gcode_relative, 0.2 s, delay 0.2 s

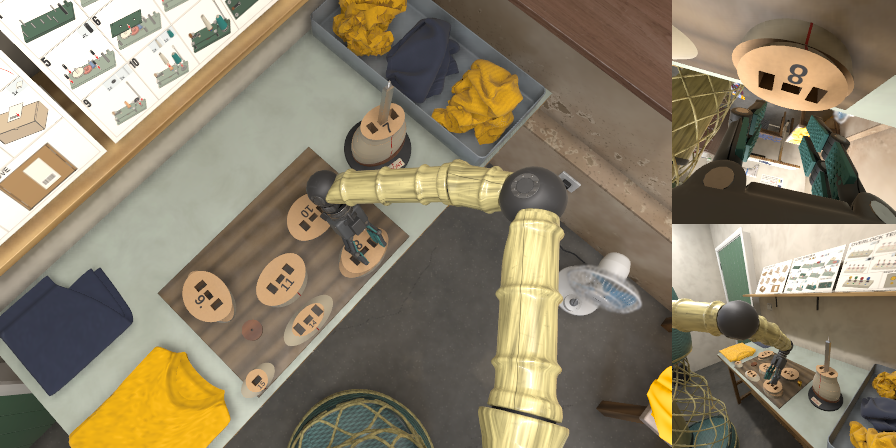R 609 -287 106, -62 -24 -75, 35 -94 1, 55. Base. Camera 375 -90 1452, 24 -11 -97, -43 -90 -1

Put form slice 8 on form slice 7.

G91 G1 X-0.2 Y2.3 Z-11.5 A0.0 B0.0 C0.2 S54.8
